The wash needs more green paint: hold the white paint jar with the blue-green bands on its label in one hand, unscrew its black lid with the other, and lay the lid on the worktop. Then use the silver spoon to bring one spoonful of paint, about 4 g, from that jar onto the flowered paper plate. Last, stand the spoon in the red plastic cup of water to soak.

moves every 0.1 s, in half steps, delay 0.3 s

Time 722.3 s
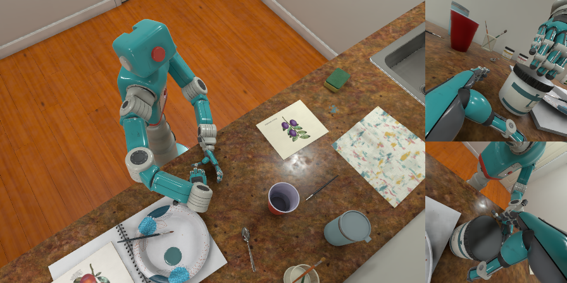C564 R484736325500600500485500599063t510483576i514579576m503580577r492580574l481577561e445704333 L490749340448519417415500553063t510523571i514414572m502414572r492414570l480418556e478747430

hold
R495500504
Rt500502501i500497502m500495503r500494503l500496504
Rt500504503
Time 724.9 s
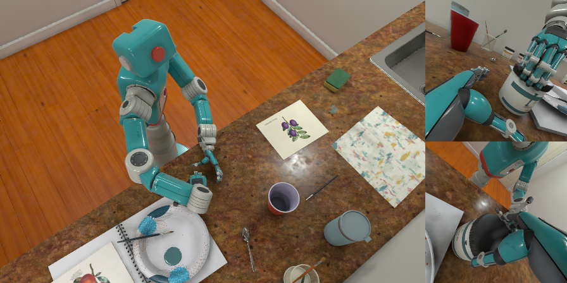C564 R484739326500600500486500599063t511493581i515571581m503570582r491567580l482563571e444706332 L490749340448519417415500553063t510523571i514414572m502414572r492414570l480418556e478747430

R501498526502536499500
R500498524500536500500
R500498524500536500500
R503496524502536499500
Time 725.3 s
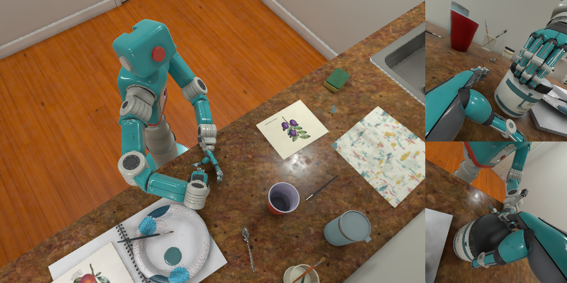C564 R484739329500600500507500600063t509493581i514570582m503570582r491567580l482563571e438708331 L490749340448519417415500553063t510523571i514414572m502414572r492414570l480418556e478747430

R504498523502536499500
R506498522500536500500t503551493i498471502m501483500r502491501
R507498520500536500500
R506498519500536500500
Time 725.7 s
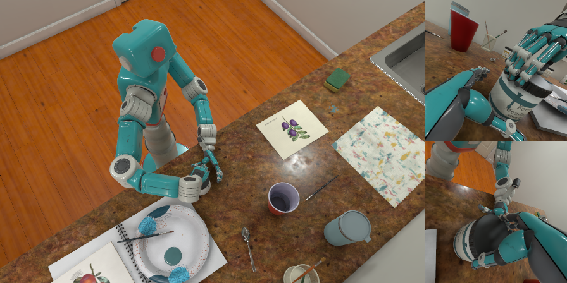C564 R485739334500600500533500594063t509493581i514570582m502570582r491567580l482563571e432711330 L490749340448519417415500553063t510523571i514414572m502414572r492414570l480418556e478747430

R506498519499536498500
R507498520500536497500
R507498520502536499500
R507500518500536500500 Lt500498503i500505504m500505504r500505504l501503503
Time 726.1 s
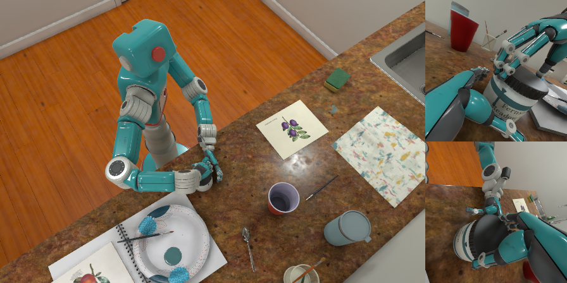C564 R487739337500600500557500582063t509492581i514570582m503570582r491567580l482563571e429714330 L490749340448519417415500553063t510523571i514414572m502414572r492414570l480418556e478747430

R506502516500530500500 Lt500495504i500504502m500501500l501504504
R505504515500524500500 Lt500486508i500509505m500504502
R501504510500514500500t504551493 Lt500497502i500503501m500501500
R500506506500506500500 Lt500497501i500504502m500502501r500505503l500504504
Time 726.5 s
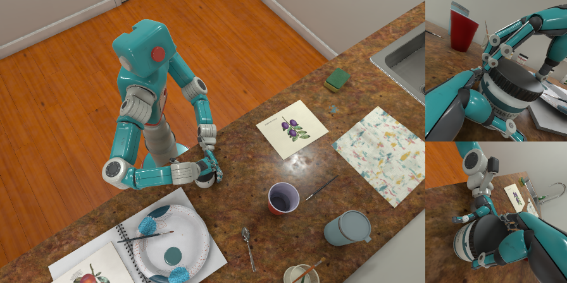C564 R489739341500600500577500564063t509492581i514570582m503570582r491567580l482563571e426717331 L490749340448519417415500553063t510523572i514415573m502415573r492415571l480419556e478747430

Rt508552493i498473502 Lt500499500i500502501m500501501r500505503
Li500503502m500502502r500505503l500504504
Lt500497501
Lt500497502i500503502m500502502r500502501l500502502
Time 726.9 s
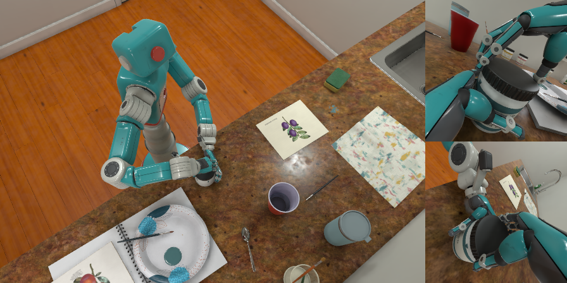C564 R490739342500600500584500554063t507492581i514570582m503570582r491567581l482563571e425717331 L490749340448519417415500553063t510517576i514422576m503418575r492420574l481423560e478747430

Lt500496502i500503502m500503502r500503502l500503502
Lt500495503i500504502m500504502r500504502l500503502
Li500504502m500504502r500504502l500503502
Lt501495502i500504502m500504502r500503502l500503502
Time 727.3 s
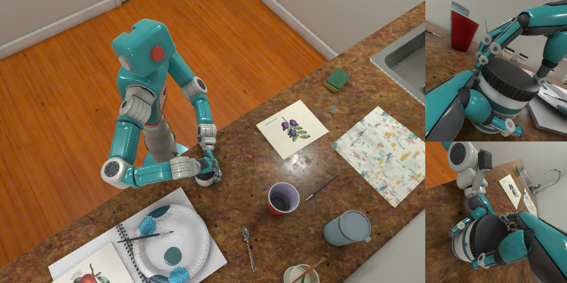C564 R490739342500600500584500554063t509492581i513570582m503569583r491567581l482563571e425717331 L490749340448519417415500553063t510515577i514425578m503420577r492424577l481426564e478747430

Lr500503501
Lt502496502i500504502m500503501
Lt501496501i500506502m500503501r500503500
Lt501496501l500499499
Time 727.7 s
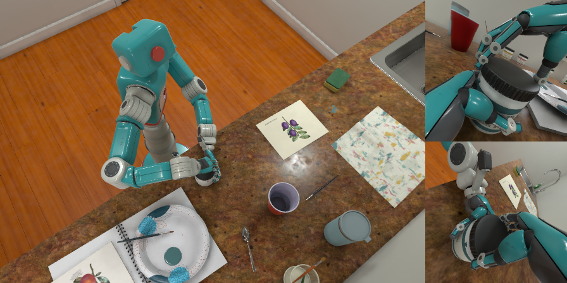C564 R490739342500600500584500554063t510492581i513570582m503569583r491567581l482563571e425717331 L490749340448519417415500553063t509512579i514428580m503425579r492429580l481430567e478747430

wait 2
Lr500503501l500498499
Lt501497501i500506503m500501501r500504501
Lt501496502i499507503
Lt502494502i499509503l500501501
Rt502552493i499474503m500485500 Li499512503m500501500r500502500
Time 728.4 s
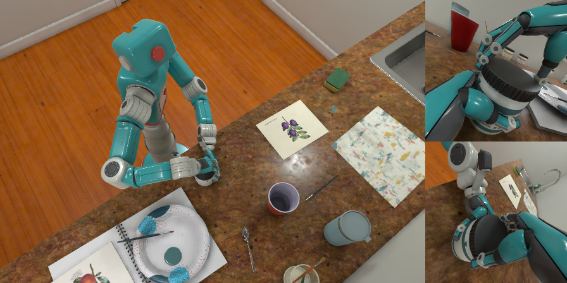C564 R490739342500600500584500554063t510492581i513570582m502569583r491566581l482563571e425717331 L490749340448519417415500553063t509508580i514429581m503428581r492431580l481430566e478747430

Lt502495501i500511503r500501500l500502501
L496498501t501497501i500506502
L497498503t501500500i500500501m500499500r500501500l500499500
Rt501552493r503492501 L500498506t500502499i500497499m500498499r500500501l500497498
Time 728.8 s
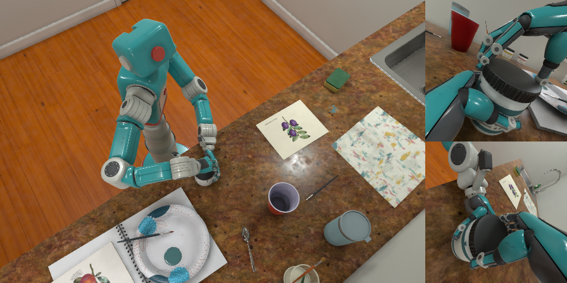C564 R490739342500600500584500554063t511491581i513570582m502569583r491566581l482563571e425717331 L490749341448519417415500553063t509509580i513428581m503429581r492432580l481429566e478747431

Lt500503499i500498499m500497499r500498500l500496497e508494503
L501500507
hold
hold
Li500499499m500499500r500496497l499497498
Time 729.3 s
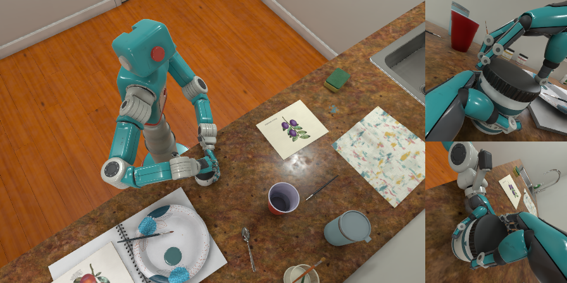C564 R490739342500600500584500554063t510492581i513571582m502569583r491566581l482563571e425717331 L490749341448519417415500553063t509511579i514425580m503428581r492430580l482429566e479747431

Rt500552493m502484500 Li500500499r500496498
Lt501500500m500498500
Lt501495503i500505503m500504503r500504502l500508505
Li500503502m500504502
